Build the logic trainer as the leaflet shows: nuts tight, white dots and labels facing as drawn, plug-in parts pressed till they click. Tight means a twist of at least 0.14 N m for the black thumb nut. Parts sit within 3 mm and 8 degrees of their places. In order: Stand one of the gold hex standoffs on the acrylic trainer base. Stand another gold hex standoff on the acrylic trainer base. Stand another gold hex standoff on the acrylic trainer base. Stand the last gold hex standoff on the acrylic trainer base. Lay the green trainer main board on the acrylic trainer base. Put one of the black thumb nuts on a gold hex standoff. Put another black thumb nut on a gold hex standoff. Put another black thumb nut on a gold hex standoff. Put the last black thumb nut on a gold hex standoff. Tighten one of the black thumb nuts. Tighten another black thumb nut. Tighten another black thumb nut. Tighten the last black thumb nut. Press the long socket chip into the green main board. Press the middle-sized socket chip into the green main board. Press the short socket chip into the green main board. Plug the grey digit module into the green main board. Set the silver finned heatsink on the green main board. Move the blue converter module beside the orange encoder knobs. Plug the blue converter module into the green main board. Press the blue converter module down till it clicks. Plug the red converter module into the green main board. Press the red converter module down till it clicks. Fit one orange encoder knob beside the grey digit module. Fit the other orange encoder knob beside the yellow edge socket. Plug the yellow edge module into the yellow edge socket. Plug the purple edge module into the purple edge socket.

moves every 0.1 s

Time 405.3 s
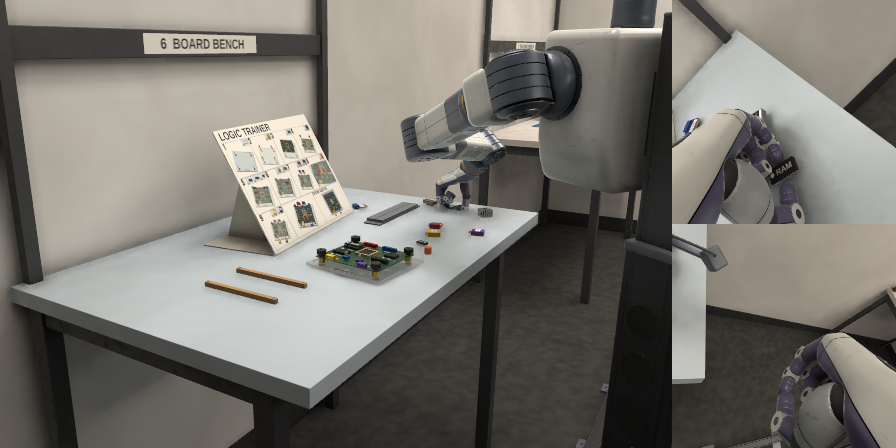C515 R658564665500600500460500592000t517540604i520553607m506545562r490543556l478542551e746527613 L581605676498600503570503429012t517472606i518435608m507456574r490460566l478461560e547543593

Ri501500500m500499504r500499503l501499503 Li501505500
Rt501506497i501493496m500499504r500499503l501498503 Lt501498500i501505500
Rt502513493i502488492m500500501l500499501 Li501505500
Rt502513493i502489493m500501498r500501499l500500499 Lt500497500i500505500
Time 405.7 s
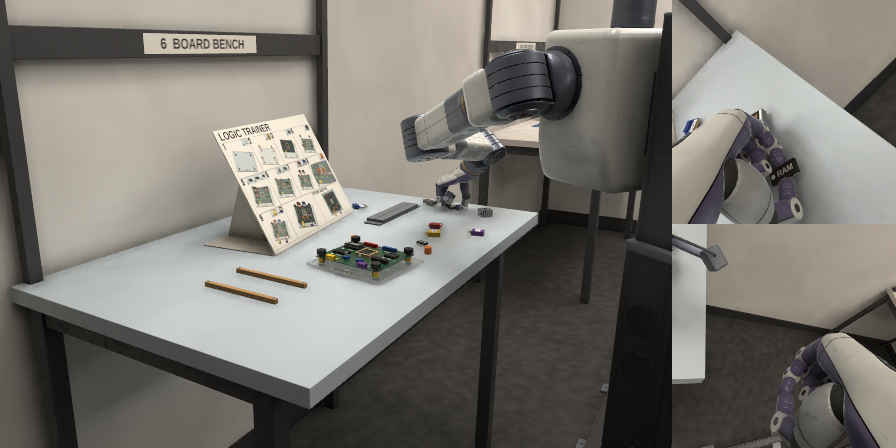C515 R658564665500600500460500592000t517540604i520552606m506544566r490542559l479540554e746527613 L581605676498600503570504429005t518469606i519441608m507456574r490460566l478461560e547543593

Rt501508496i501493496m500500497r500501497l500501498 Lt500500499i500501499l500500499
Rt501503499i501497499m500500497l500501498 Lt500498498i500503497m500500498r500500498l501500498
Rt501499500i501500500m500500497r499501498l500501498 Lt500496498i501504497m500500497r500500497l501500497
Rm500501500r499500500l501500500 Lm500500497
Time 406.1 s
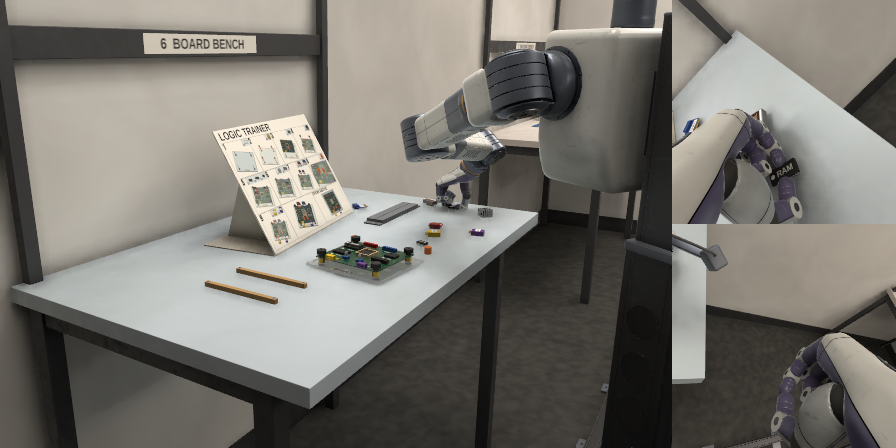C515 R658564665500600500460500592000t517540605i520552607m506544563r490543556l478542551e746527613 L581605676498600503570504429004t518468606i518441608m507456573r490460564l479461558e547543593

Rm500500503r500499502l501499502 Lt500495498i501506497m500500497r500500497l501500497
Rt500501500m500499504r500499503l501499503 Lm500500497r500500497
Rt501507496i501494496m500499504r500499503 Lm500500497l500500498
Rt502513493i502489493m500500501r500500501 Lt500496498m500500497r500500497l500500498
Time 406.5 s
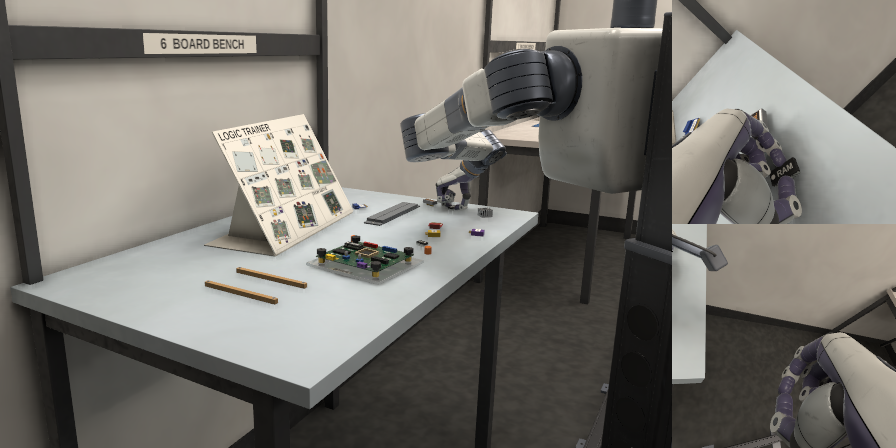C515 R658564664500600500460500592000t518540605i521552607m506544566r490542559l479541554e746527613 L581605676498600503570504429004t518467606i518441608m507456569r491460561l479461555e547543593

Rt502513492i501489492m500501498r500501498l500501499
Rt501507496i500493496m500500497l500501498 L500497500m500500497r499500497l500499498
Rt501502499i501498499m500500497r500501497 L500487501500501500500
Rt501498501i501501501m500500497l500501498 L498475499500503500500m500500497r500499498l500499498e489486502
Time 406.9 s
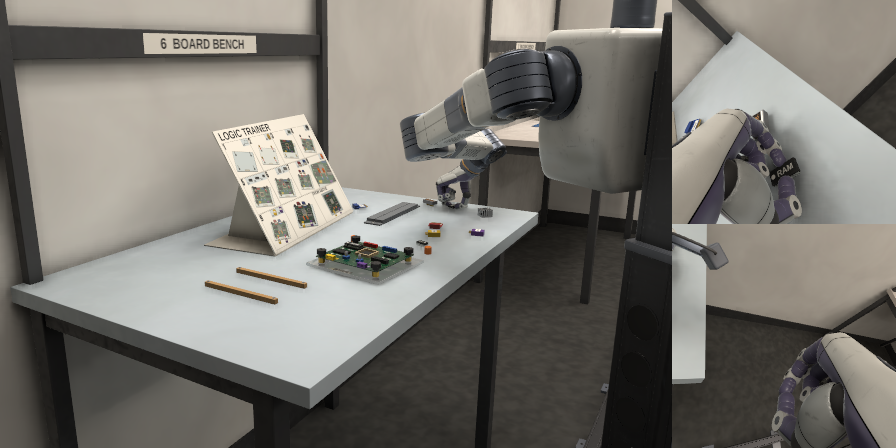C515 R658564665500600500460500592000t517541604i520551606m506544564r490543557l478542552e746527613 L581603676498600503570504429004t518467606i518441608m507456565r490460558l479460553e547542593

Rm500501500r500500499l500500499 L495462494500506500500e478480499
Ri500501500m500500502r500499502l501499501 L490457486500510500500e465478492
Rm500500504r500499503l501499503 L481462474500512500500m500499499r499499499l500499499
Rt501507496i501494496m500499504r500499503l501499503 L473472464499514500500
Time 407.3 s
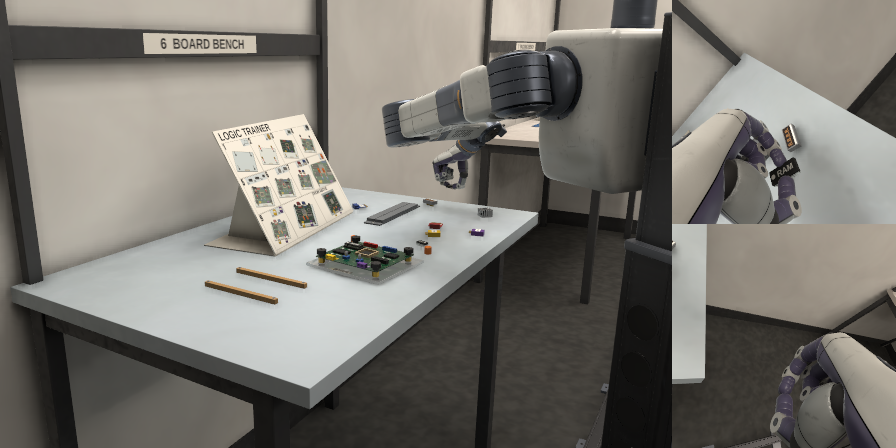C515 R659564665500600500460500592000t517539605i520553607m506544565r490542558l479541552e746527613 L577587671498600503561504421004t518467606i518441608m507456563r490459557l478459551e534534590

Rt502512492i502489492m500500501r500500501l500500501 L468484457499515500500
Rt502512492i502489492m500500498r500501498l500501499 L467492454499515499500r500498499e446492457
Rt501506496i500494496l500501498 L467498453500516499500e449493451
Rt501501499i501498499m500500497r500501497l500501498 L466500453500516500500e453492447
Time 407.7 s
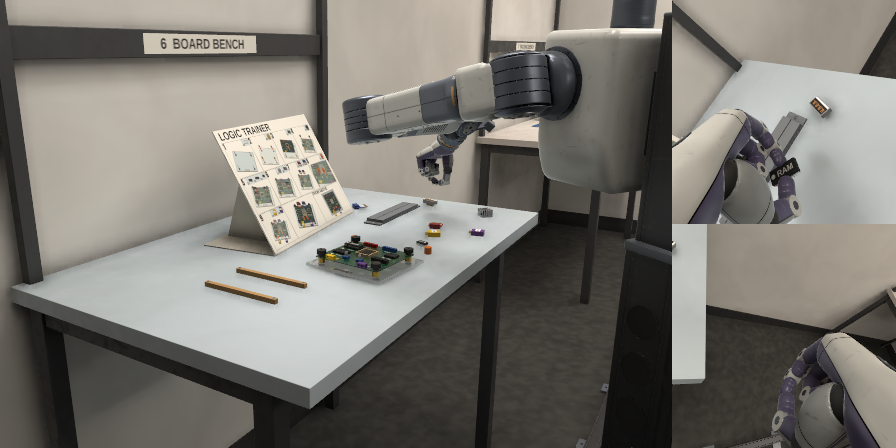C515 R658564665500600500460500592000t517541604i520551606m506544565r490543558l478542553e746527613 L564583653498600504543504410004t518467606i518441608m507455563r490457556l478459551e512531573

Rt500498501i500502501m500500497l500501498 L466502453499517500500
Rt500498501m500501500r500500499l500500499 L466501453499517499500
Rm500500502r500499502l501499502 L466500454499517499500
Rt501503498i501497498m500500504r500499503l501498503 L466500453499517500500
